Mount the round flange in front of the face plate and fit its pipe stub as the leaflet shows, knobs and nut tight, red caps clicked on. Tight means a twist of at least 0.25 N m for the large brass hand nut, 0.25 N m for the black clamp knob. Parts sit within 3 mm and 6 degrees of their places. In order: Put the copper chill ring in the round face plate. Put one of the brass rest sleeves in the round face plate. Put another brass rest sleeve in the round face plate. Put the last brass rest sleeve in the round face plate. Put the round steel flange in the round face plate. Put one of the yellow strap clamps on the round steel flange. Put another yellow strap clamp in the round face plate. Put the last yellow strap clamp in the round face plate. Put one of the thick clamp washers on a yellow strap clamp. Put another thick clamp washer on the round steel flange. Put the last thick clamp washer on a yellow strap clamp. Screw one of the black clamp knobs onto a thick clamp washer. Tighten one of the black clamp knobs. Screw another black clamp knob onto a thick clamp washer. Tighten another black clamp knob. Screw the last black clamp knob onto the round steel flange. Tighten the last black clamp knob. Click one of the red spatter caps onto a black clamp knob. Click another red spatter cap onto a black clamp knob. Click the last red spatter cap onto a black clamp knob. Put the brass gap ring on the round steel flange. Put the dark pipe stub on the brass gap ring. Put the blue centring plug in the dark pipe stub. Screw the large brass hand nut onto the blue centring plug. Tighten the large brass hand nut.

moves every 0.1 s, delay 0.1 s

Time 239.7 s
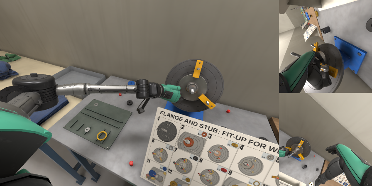C540 R584492317500600500543500591096t515488623i521606624m504606625r487607622l472604602e606497237 L542597367538539584413483547017t517476607i518432607m506455563r490458556l478459551e424556318 E526539

Li498490500m500501509r500502506l501502505
Lt500504499i500497500m500501507r500501504l501501504
L499499498t500500499m500500510r500500503
L494493487t500498499i500501500m500500506r500500505l500501505
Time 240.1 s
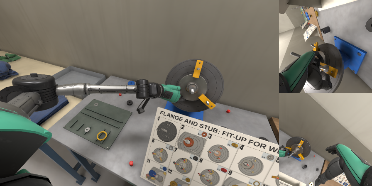C540 R584492317500600500543500591096t515488623i521606624m504606625r487607622l472604602e606497237 L542597366538539584413483547027t516482606i516424607m506456571r490460562l479460555e424556318 E526539

L487487476499500500500t500493499i500505499m500500501r500500502l500500503
L476486475494496499500t501489498i501510497m500500497r500499498l500499499
L466490480488492498500t501489497i502511496r500500497l501499497
L456494488485490498500t500505501i499496501m500500501r500500502l500500501
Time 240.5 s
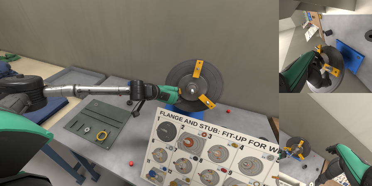C540 R584492317499600500543500591096t515488623i521606624m504606625r487607622l472604602e606497237 L533593357534546582411488544011t517471604i518434604m506456572r490460562l479460556e414554314 E526539

L450497494484489498500i499492503r500501503l500500502
L446500498484489498500r500500502l500500502
L445502499484490498500r500500502l500500501
L445503502485491498500
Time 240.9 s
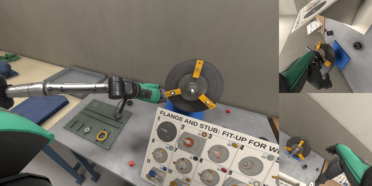C540 R584492317499600500543500591096t515488623i521606624m504606625r487607622l472604602e606497236 L511593355524562574405499531023t517479606i517426607m506456574r490460565l478460559e398545303 E526539

L446504504485491498500l500501501
L446506507485490499500
L447509510485489499500
L448513513485489499500
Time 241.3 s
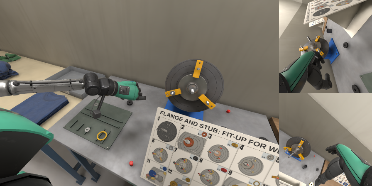C540 R584492317500600500543500591096t515488623i521606624m504606625r487607622l472604602e606497237 L488597357516576562402507517024t517480606i517426607m506456574r490460566l478461560e388537291 E526539

L450515515485489499500
L451517518485489499500
L453519520485489499500
L455521522486489500500
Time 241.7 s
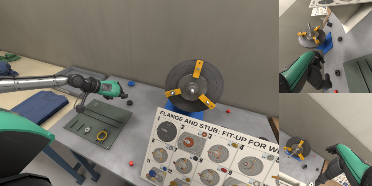C540 R584492317500600500543500591096t515488623i521606624m504606625r487607622l472604602e606497237 L467604364509588547401511500024t517480606i517426607m506456574r490460566l478461560e385534286 E526539

L457523523486489500500
L458525525486489500500
L459526526486489500500
L460528526487489501500
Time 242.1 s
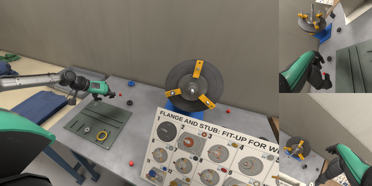C540 R584492317500600500543500591096t515488623i521606624m504606625r487607622l472604602e606497237 L451613372504595531402510484024t517480606i517426607m506456574r490460566l478461560e387536288 E526539

L461528526487488501500
L462528526487489501500
L464528524488489501500e520517525
L471525520490491501500e521514523
